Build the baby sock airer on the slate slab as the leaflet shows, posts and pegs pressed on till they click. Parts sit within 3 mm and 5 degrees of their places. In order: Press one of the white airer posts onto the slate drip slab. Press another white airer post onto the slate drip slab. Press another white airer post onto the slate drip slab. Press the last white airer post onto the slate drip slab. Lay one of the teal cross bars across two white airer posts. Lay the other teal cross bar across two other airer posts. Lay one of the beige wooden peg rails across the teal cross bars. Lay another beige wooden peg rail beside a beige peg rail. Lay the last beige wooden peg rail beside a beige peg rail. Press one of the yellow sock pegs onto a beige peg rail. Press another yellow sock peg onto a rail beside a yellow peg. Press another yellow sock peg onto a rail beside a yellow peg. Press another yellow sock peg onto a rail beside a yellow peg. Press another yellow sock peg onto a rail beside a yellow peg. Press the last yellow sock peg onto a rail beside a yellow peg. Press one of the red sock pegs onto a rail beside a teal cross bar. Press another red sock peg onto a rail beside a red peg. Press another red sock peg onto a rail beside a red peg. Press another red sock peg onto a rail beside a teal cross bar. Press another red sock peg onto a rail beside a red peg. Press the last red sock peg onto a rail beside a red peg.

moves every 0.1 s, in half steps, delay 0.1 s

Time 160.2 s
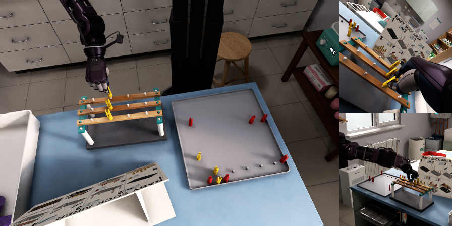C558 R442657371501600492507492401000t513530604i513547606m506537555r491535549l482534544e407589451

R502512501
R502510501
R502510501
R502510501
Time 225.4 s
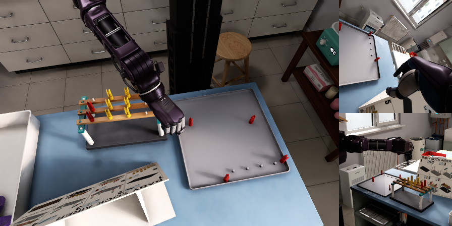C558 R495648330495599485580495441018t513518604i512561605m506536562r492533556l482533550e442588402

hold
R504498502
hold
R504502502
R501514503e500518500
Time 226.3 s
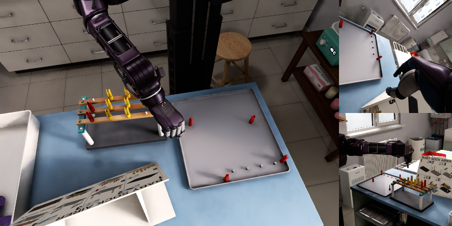C558 R495656330495599485580495441018t513518604i512561605m506536562r492533556l482533550e442597402

R501556503e501550498
R504548502e500548500
R503546503e500550500
R502536501e499548502
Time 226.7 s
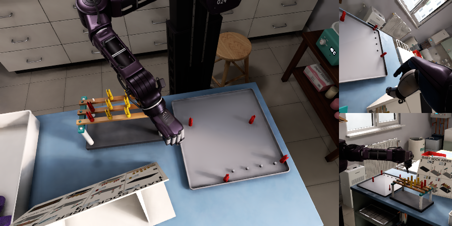C558 R495666330495599485580495441018t513518604i512561605m506536562r492533556l482533550e442606402

R502524501e498538504
hold
hold
hold
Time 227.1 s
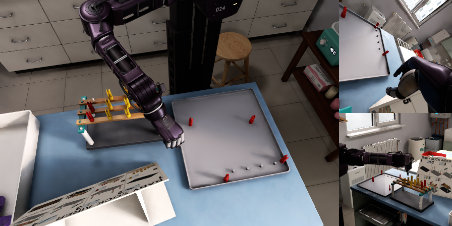C558 R495669330495599485580495441018t513518604i512561605m506536562r492533556l482533550e442611402

R501500503
hold
R504500502t499501500i500498500
R514496497499496502500t500504499i501495499r500500499
R527494492499490502500t500504500i500496500r500501500
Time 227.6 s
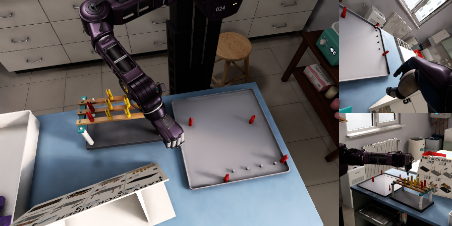C558 R495669329495599485581495441016t513519604i513559605m506536562r492534555l482533550e442611402

R549500481497482501500i500497500r500500499
R570512472497476503500t500501501i500499501r500500501
R588524465494468504500t500503500i500497500r500500499
R598530460494464504500t499500500i500499500r500500501
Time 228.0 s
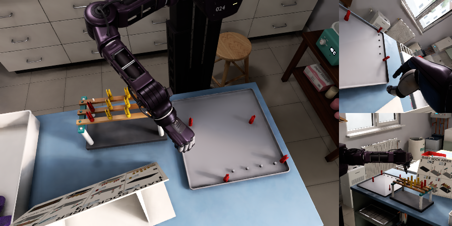C558 R507671324495598482589496454011t513523604i513556606m506536562r492534555l482533550e451609392

R604536458493462501500t500499500i500501500
R601538459493464501500
R596542461493464501500
R588542465493466501500
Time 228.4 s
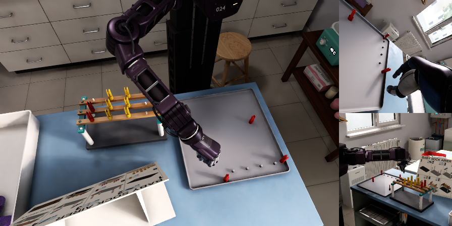C558 R526678316499597478597496477012t513522604i513557606m506537562r492534556l482533550e467613379

R577538471494472500500r500500499
R558534478494480500500
R540528486496486500500
R523520492497492501500
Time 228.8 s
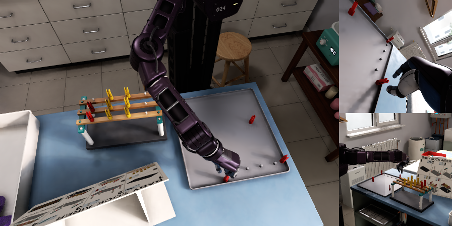C558 R538686310502597475600496493012t513522604i513557606m506537562r492534555l482533550e481622374

R510510497
hold
hold
hold
hold
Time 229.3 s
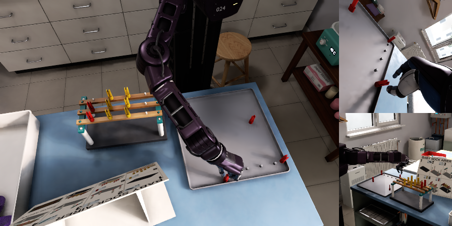C558 R540687310502597474600496494012t513522604i513557606m506537562r492534555l482533550e483623373

R501520503498498499500t500505500i500495500
R501542503
R500548504499498497500t500505500i500494500e514526502
R501534503t500504500i501494500e513518501
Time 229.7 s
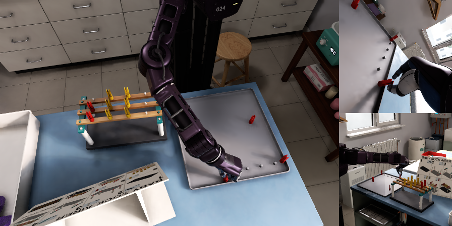C558 R540693310503597474600495496005t513526604i513552606m506537562r492534555l482533550e485627373

R501516503t500504500i501494500e506510500
Rt500504500i501494500
Rt500504500i501494499
Rt500503499
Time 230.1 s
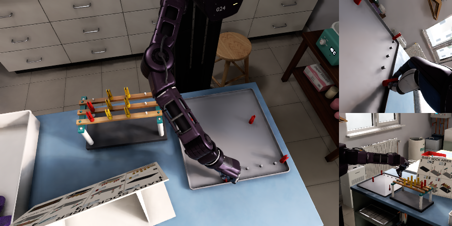C558 R540695310504596474600495496000t513529605i514547606m506537562r492534555l482533550e486628373

Rt501508497i501492496m500500498r500500498l500500498
Ri501493497m500500497
Rt501510497i501491497r500500497
R501488503m500500497l501500498
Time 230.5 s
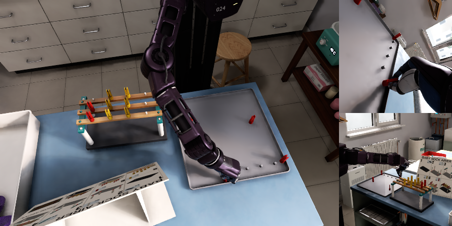C558 R540696310504596474600495496000t513530604i514546606m506537559r492534553l482533548e486628373

R501470503t500508498r500500498
R498448504
R495432507499502502500t501508498m500500497r500500498l500500498
R477420514499508502500
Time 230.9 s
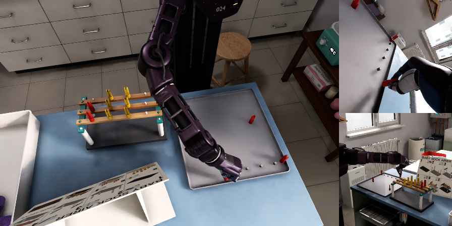C558 R539688310504596473600495495000t512530605i514546606m506537557r492534551l483533546e482623373

R452416528500518500500
R427418542500526500500m500501499r500501499l500501499e402428538
R415424550500532500500
R409428554502536501500
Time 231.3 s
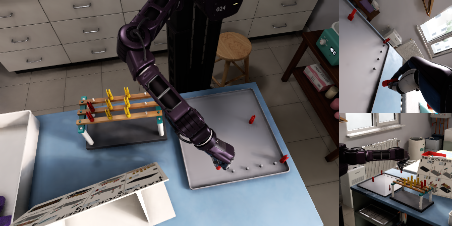C558 R527672316499596473598495480000t513530605i514546606m506537554r492534549l482534545e465610380

R408436556503536499500r499501499l500501499
R405440554503536499500
R402444555502538501500
R400446554501538503500
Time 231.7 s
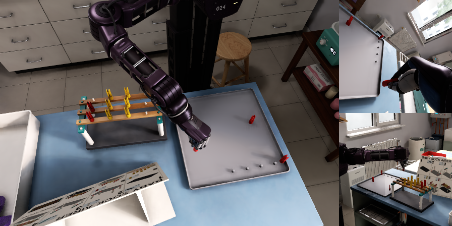C558 R509661326493596474590495457000t513530605i514546606m506538554r491535548l482535544e448606395

R400448554499538502500
R398450555502540501500
R396454555502540501500e453558593
R395456557502540501500e461558590
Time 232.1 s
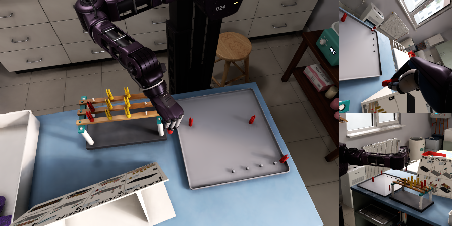C558 R489651337487596477577495436000t513530605i514546606m506538554r491535548l482535544e436614413

R395460557502540501500e472558584
R393464556501540503500
R393468556501542503500e484530578
R392472558503542503500e485510580
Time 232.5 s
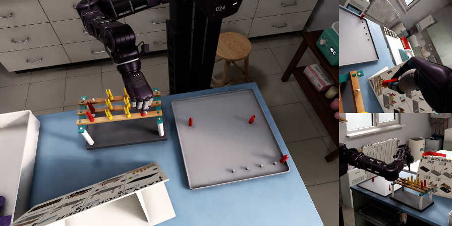C558 R469644348482596480557494418000t513530605i514546606m506538554r491535548l482535544e431624429

R390476557504542502500e484490586
R388482558502542501500e486474592
R388492558501542503500e490464593
R390506557501542503500e496456589
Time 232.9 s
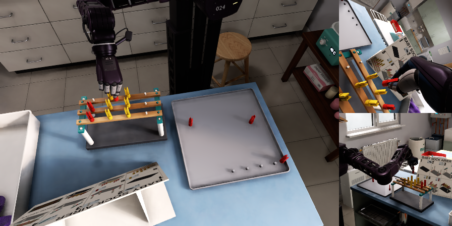C558 R447641359478597487532495406000t513530605i514546606m506538554r491535548l482535544e429620446

R398522554501540503500e502472579
R413540544502534501500
R437556533502524501500
R461562521502514501500
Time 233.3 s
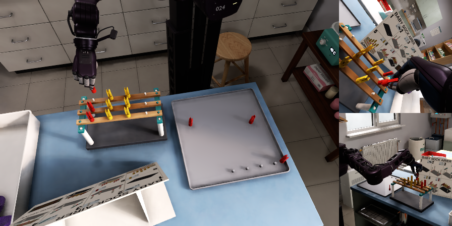C558 R430648368475597493510496401000t513530605i514546606m506538554r491535548l482535544e430617459

R483556510499508502500
R497538503
R503518499
hold
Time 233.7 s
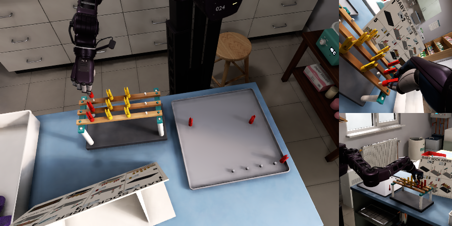C558 R427656370474596494507495400000t513530605i514546606m506538554r491535548l482535544e430619462

Rt502509497i501492497
hold
hold
hold
